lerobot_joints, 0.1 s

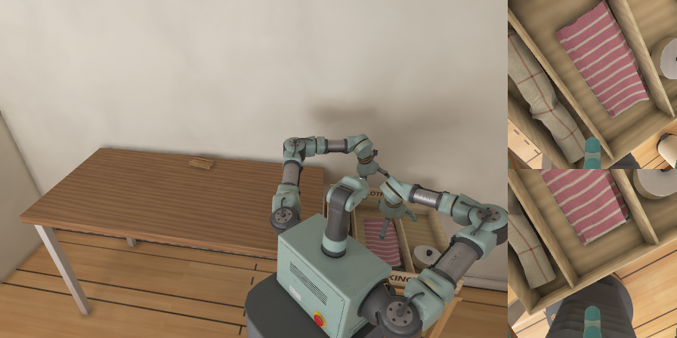R joints 113 6 -98 106 -122 90 2, 478 83 992, 42 13 -90, -23 -94 -24, 142, tips 0 -83 146, 71 41 147, -72 41 147. L joints 110 48 -104 89 -106 82 -29, 615 279 991, 36 -16 -92, 63 -68 37, 142, tips 0 83 146, 71 -41 147, -71 -41 146. Torso joints 285. Base. Camera -508 -388 1880, 47 68 -55, 81 -58 -2
{"right_j1.pos": 113.2, "right_j2.pos": 5.9, "right_j3.pos": -98.0, "right_j4.pos": 106.3, "right_j5.pos": -122.2, "right_j6.pos": 90.1, "right_j7.pos": 2.3, "right_grip.pos": 100, "right_thumb_x.pos": 0.0, "right_thumb_y.pos": -82.8, "right_thumb_z.pos": 146.5, "right_index_x.pos": 70.8, "right_index_y.pos": 41.0, "right_index_z.pos": 146.9, "right_middle_x.pos": -71.6, "right_middle_y.pos": 41.5, "right_middle_z.pos": 146.5, "left_j1.pos": 110.4, "left_j2.pos": 48.1, "left_j3.pos": -103.8, "left_j4.pos": 88.8, "left_j5.pos": -106.5, "left_j6.pos": 82.1, "left_j7.pos": -28.7, "left_grip.pos": 100, "left_thumb_x.pos": 0.0, "left_thumb_y.pos": 82.9, "left_thumb_z.pos": 146.4, "left_index_x.pos": 70.8, "left_index_y.pos": -41.2, "left_index_z.pos": 146.9, "left_middle_x.pos": -71.4, "left_middle_y.pos": -40.9, "left_middle_z.pos": 146.0, "t1.pos": 285.0, "forward.pos": 0.0, "left.pos": 0.0, "turn_left.pos": 0.0}

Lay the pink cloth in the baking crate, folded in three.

{"right_j1.pos": 115.2, "right_j2.pos": 7.3, "right_j3.pos": -96.8, "right_j4.pos": 106.7, "right_j5.pos": -120.1, "right_j6.pos": 91.1, "right_j7.pos": 0.4, "right_grip.pos": 100, "right_thumb_x.pos": 0.0, "right_thumb_y.pos": -82.0, "right_thumb_z.pos": 146.1, "right_index_x.pos": 70.4, "right_index_y.pos": 40.7, "right_index_z.pos": 146.2, "right_middle_x.pos": -71.4, "right_middle_y.pos": 41.5, "right_middle_z.pos": 146.7, "left_j1.pos": 113.1, "left_j2.pos": 49.2, "left_j3.pos": -104.1, "left_j4.pos": 91.4, "left_j5.pos": -106.4, "left_j6.pos": 83.6, "left_j7.pos": -28.0, "left_grip.pos": 100, "left_thumb_x.pos": 0.0, "left_thumb_y.pos": 81.7, "left_thumb_z.pos": 146.9, "left_index_x.pos": 70.6, "left_index_y.pos": -41.2, "left_index_z.pos": 147.0, "left_middle_x.pos": -71.4, "left_middle_y.pos": -40.8, "left_middle_z.pos": 146.1, "t1.pos": 285.1, "forward.pos": 0.0, "left.pos": 0.0, "turn_left.pos": 0.0}
